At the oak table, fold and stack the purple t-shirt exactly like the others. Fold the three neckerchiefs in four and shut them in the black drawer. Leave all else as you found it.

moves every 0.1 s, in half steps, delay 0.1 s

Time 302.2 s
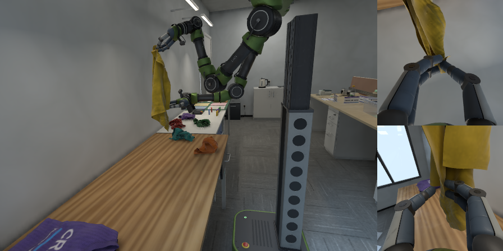C515 R472551562434506425425501566014t500484645i512515647m488515647e583540613 L466468556420559503472467410000t500508644i512496647m488495644e542520549

Rt500505500i500495500m500495500
Rt500505500i500495500m500495500
Rt500505500i500495500m500495500
Rt500505500i500495500m500495500
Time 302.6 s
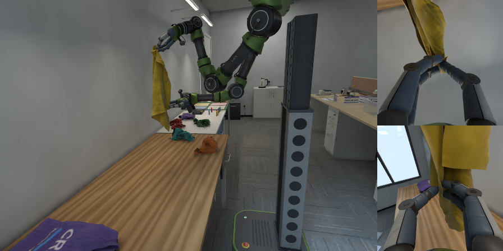C515 R472551562434506425425501566002t500490645i512509647m488509647e583540613 L466468556420559503472467410000t500508644i512496647m488495644e542520549

Rt500505500i500495500m500495500
Rt500505500i500495500m500495500
Rt500505500i500495500m500495500
Rt500502499i500498499m500498499
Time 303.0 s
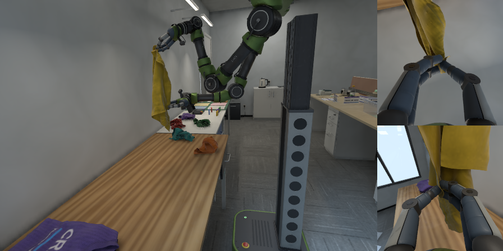C515 R472551562434506425425501566000t500493647i512506648m488506648e583540613 L466468556420559503472467410000t500508644i512496647m488495644e542520549

Rt500511495i500490496m500490496
Rt500520489i500484492m500484492
Rt500525485i500479489m500479489
hold
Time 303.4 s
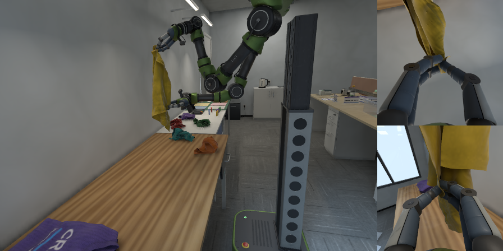C515 R472551562434506425425501566000t500496645i512505647m488504647e583540613 L466468556420559503472467410000t500508644i512496647m488495644e542520549

hold
hold
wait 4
R503498502500502500500 L503500499
R504500519500506496500 L499510497501502498500
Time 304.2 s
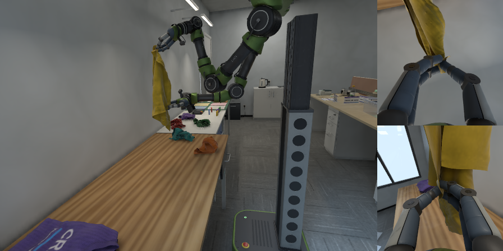C515 R472551562434506425425501566000t500496645i512504647m488504647e583540613 L466468556420559503472467410000t500508644i512496647m488495644e542520549

R503500540502512489500 L493520496502502497500
R506500555503518483500 L490526494505504496500
R504500561504520482500 L489530491
R505498564503520480500 L487532490504504498500
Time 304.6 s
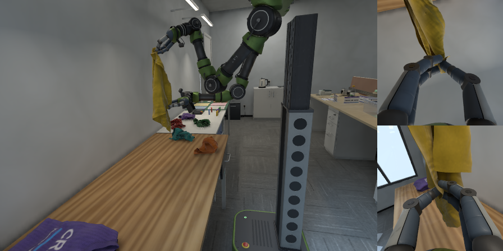C515 R473552571428512431431505573000t500496645i512504647m488503647e587542615 L464472555421561506470469410000t500508644i512496647m488495644e542521546

R504496566502520482500 L489536488502504497500
R504492569502520482500 L487536487503504495500
R504490569503520483500 L488540485503504495500
R504488569504520482500 L488542485503504495500
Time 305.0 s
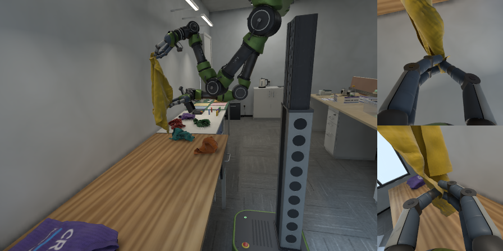C515 R473551583423521440441511580000t500496645i512504647m488503646e592543617 L461479553423563508467472410000t500508644i512496647m488495644e543525541

R504486569504520482500 L488544485502504497500
R503484570503520480500 L488546485502504497500
R504480569502518482500 L488550485502504497500
R503478570502518482500 L488554485505504496500
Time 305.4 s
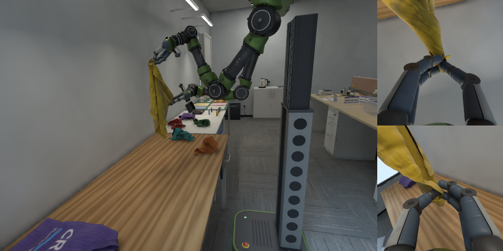C515 R473549595419531450452516587000t500496645i512504647m488503646e594544619 L459487551424564511465474410000t500508644i512496647m488495644e545529536

R503474568504520482500 L488556485505504496500
R501472567504520482500 L489558488503504495500
R502470565504520482500 L490558489502504497500
R501470562502520482500 L490560494502504497500
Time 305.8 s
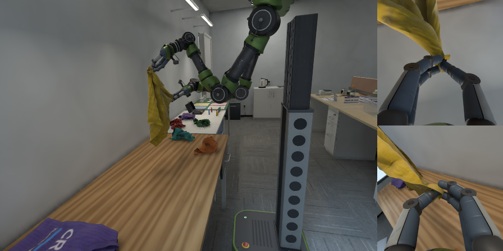C515 R473545607418541460464518592000t500496645i512504647m488503646e594544620 L456497550426566514462476411000t500508644i512496647m488495644e549533531

R501468559502520482500 L490562494502504497500
R500468557504520482500 L490562496505504496500
R499466554504520482500m500483491 L493562500
R499466551504520482500 L493562503503504495500
